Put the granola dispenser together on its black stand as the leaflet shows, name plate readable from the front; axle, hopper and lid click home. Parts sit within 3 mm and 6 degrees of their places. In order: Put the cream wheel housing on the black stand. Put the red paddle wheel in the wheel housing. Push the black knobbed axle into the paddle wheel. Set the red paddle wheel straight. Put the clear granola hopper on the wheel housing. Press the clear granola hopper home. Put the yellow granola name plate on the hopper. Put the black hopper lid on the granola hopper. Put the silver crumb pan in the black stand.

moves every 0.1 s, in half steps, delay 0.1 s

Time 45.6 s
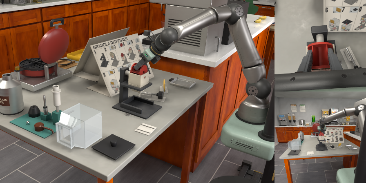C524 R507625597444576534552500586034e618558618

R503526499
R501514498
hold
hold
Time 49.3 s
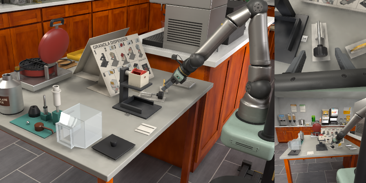C524 R544658624436574518527500596068e644549614

hold
R496512501
R489530503
R484544505500502500500
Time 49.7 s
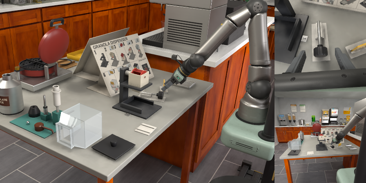C524 R543661624436574518527500596068e641552621

R484548503
R485546501
R489538503
R493526502
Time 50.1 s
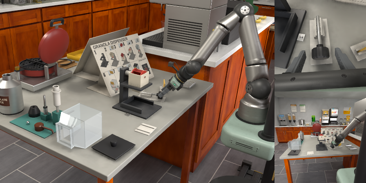C524 R540670625436574519528500596068e635559634

hold
hold
hold
hold
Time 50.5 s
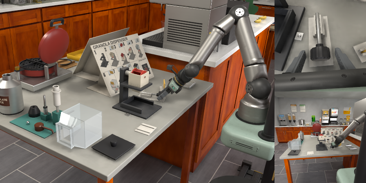C524 R539673625436574519528500596068e632562638

R498500499500500500460
R498500499500500500460
R500500500500500500460
R502500501500500500490
R500500500500500500490e499494491
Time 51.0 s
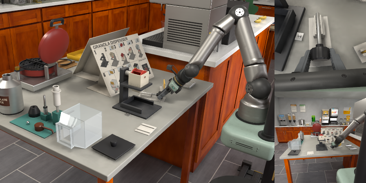C524 R539673625436574519528500596043e632562638

R500500500500500500490e494484468
Re489478450
Re488478448
Re489480450
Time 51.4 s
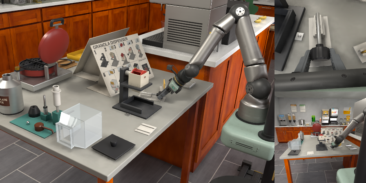C524 R539673625436574519528500596043e630558629

Re490484454
Re491488459
R500490500e499484458
R502468501500502500500e518478451
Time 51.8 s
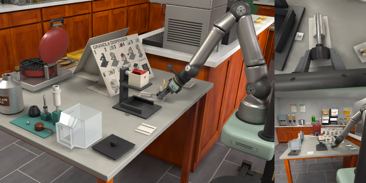C524 R539673625436574519528500596043e628554620

R508446494499504502500e540470435
R523430480501506503500
R534426463503510505500
R534432448503510505500
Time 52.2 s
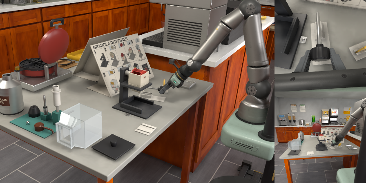C524 R542660622435573522532500595043e641547601

R530444442503510505500
R527454439501510504500
R524460441501508503500
R523464436500508500500e557504456
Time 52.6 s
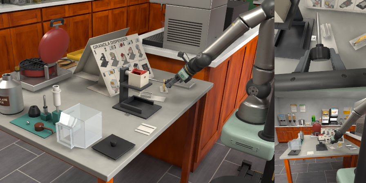C524 R549648609434570527538500592043e656546583

R526466429498510499500e556504477
R522466421499510497500
R508468414497510495500
R486474415496510492500
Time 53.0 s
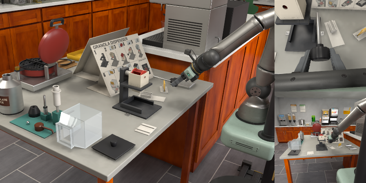C524 R554640592437571532545500589043e665547580

R462480424496510492500
R451484439497510495500
R455490458
R470494475498504499500
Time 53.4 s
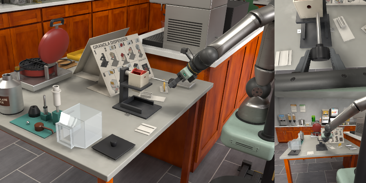C524 R546635577443574535551499586043e650546586

R487496489
hold
hold
R499500502
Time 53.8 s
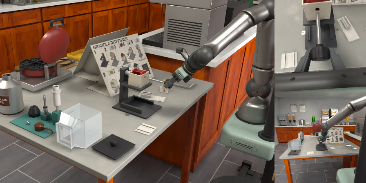C524 R543635575443575535552500585043e648546587

hold
hold
R495504503
R487506506499498502500
R484506509
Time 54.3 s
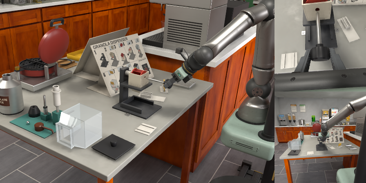C524 R542635575443575535552500585043e647546588

R484502509500500500500
R482500511
R481500513
R472502520
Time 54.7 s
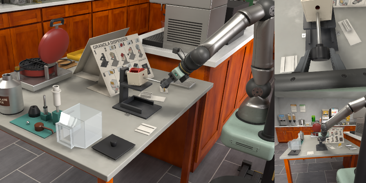C524 R539636577443574535552500585043e644547589

R454502531
R438500540
R434502546
R452506530
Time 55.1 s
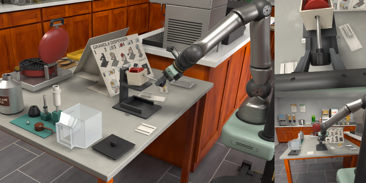C524 R530636582444575534552500585043e636548593

R457498528
R448504535
R450506536
R455506534
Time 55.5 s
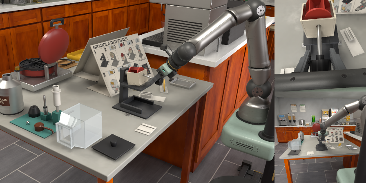C524 R525635585444575534552500586044e632549596

R458506532
R458508530501500503490
R477506513500500500467
R492498504
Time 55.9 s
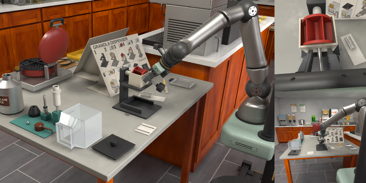C524 R518635590443575535552500585033e627551599

hold
R500498500501498503500
hold
hold
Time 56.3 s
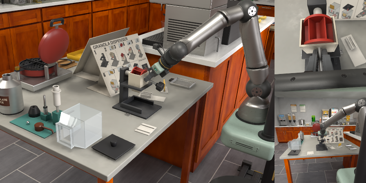C524 R518636590443574534552500586009e627551599

R500500500500500500540
R500500500500500500540
R499500502500500500540
R500500500500500500519
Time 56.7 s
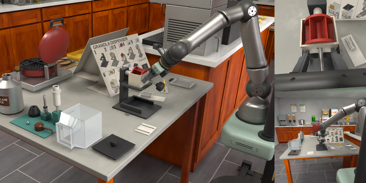C524 R518636590443575535552500585066e627551599

hold
hold
R503502497501500503500
R521508488506500508500
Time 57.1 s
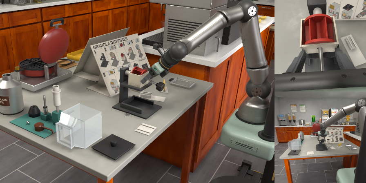C524 R518636590443574535552500585068e627551599

R539514477508500513500
R548516470509500516500
R551516468511500518500
R547514472511500518500
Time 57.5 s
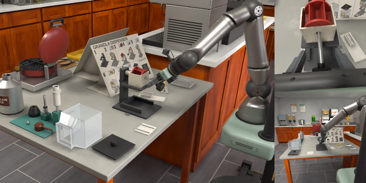C524 R528639584434564540552500585068e633549593

R537512477508502513500
R519508487504502506500
hold
hold
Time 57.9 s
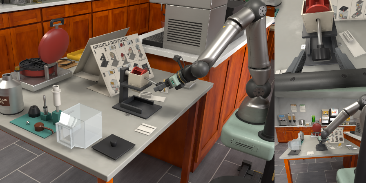C524 R533641581431558543552500585068e633548591

hold
R500500500500500500460
R500500500500500500460
R502500501500500500460
R500500500500500500490
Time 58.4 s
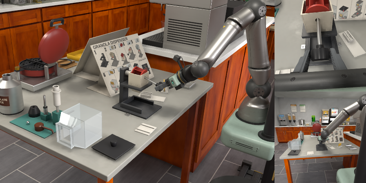C524 R533641581431558543552500585044e634548591

R500500500501500498490
R503494499496500492490
R503490499492500487500
R503486497489500484500
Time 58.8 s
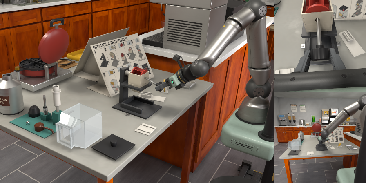C524 R533640581432560542552499585044e635548591

R503484497487500481500
R503482497487500481500
R501484498491500484500
R501488498493500489500
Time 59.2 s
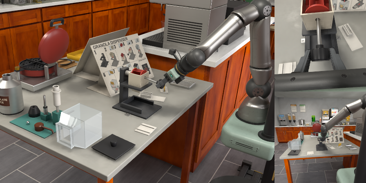C524 R534637580443574535553500585043e639547591

R501492498496500492500
hold
R500498500
hold
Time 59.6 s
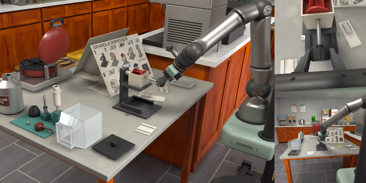C524 R534635580447578533552500585043e640547591

hold
hold
R486500510498500499500
R470500520
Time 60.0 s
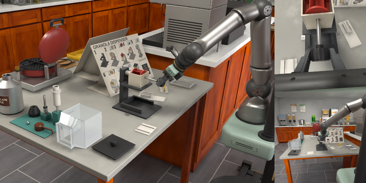C524 R534635580447578533552500585043e639547592

R465500522
R468500519500500500500
R471500518
R473500516
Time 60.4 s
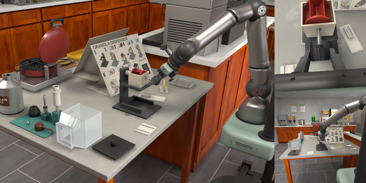C524 R527635585447579532552500585043e633549595

R476500515
R476500515
R480500515
R481500513
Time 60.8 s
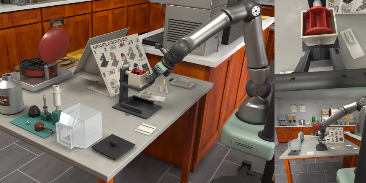C524 R521635588447578533553500585043e629550597

R482500511
R479500512
R479502512
R481502513499498502500
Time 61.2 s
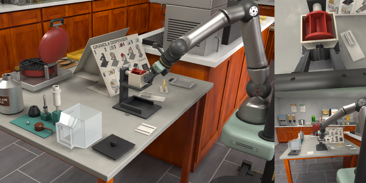C524 R520635589448579533553500585043e627550598

R487502508
R493502502
R498502499
R503502497
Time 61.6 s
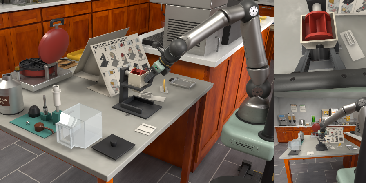C524 R520635589448579532553500585043e628550598

R505502497
hold
hold
R500500500500500500500
hold
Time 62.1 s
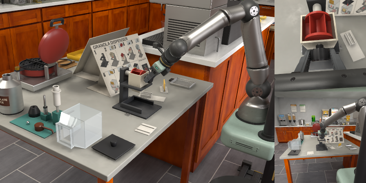C524 R520635589448579532553500585043e628550597

hold
hold
R500500500500500500520
hold
hold
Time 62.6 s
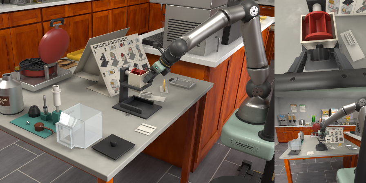C524 R520635589448579532553500585063e628550597

hold
R506494496
R519478487
R527462482
R527448484501500503500
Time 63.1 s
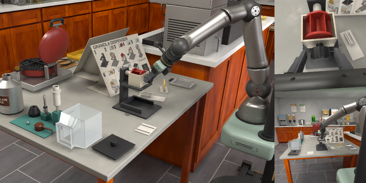C524 R523631587447579532553500585063e633549595

R511438493503500503500
R481426513504500506500
R449434532506500508481
R433468543507502511500
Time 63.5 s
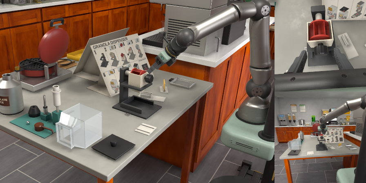C524 R522617588444576534553500585061e637548594

R434504541505502510500
R454530529504500508500
R475542517
R482546511
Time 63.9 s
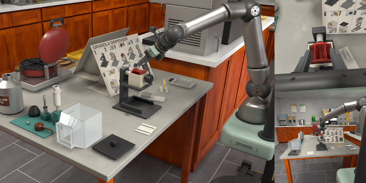C524 R511617595441571537553500585044e629550597

R484544509
R487540508
R489530507
R494516504
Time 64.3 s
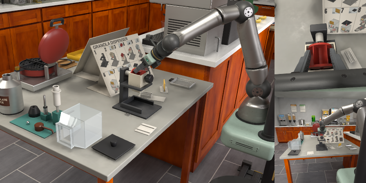C524 R507628598440571537553500585044e622552600

hold
hold
hold
R501500498500500500460
R500500500500500500460
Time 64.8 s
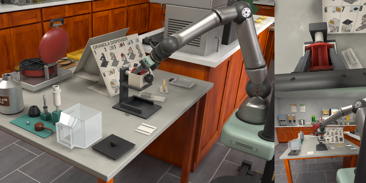C524 R506629598440571537553500585044e622553600

R500500500500500500465
hold
hold
R503500497
R505500497
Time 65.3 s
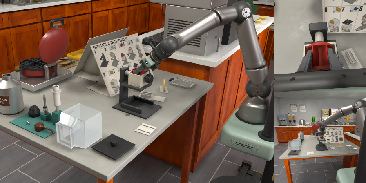C524 R506629598440571537553500585035e622553600

hold
R500500500
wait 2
R500500500500500500510
hold
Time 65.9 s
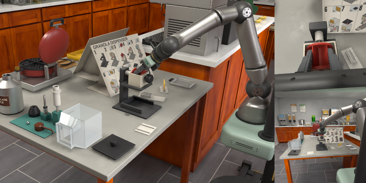C524 R507629597440571537553500585035e622552600

hold
hold
R503492497
R513474492
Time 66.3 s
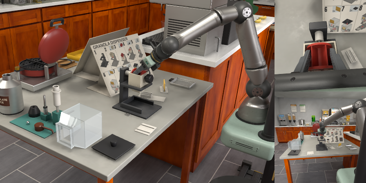C524 R507629597440571537553500585045e623552599

R518458483496502499500
R518454470489510496500
R511462455478518495500
R503472435468526494500
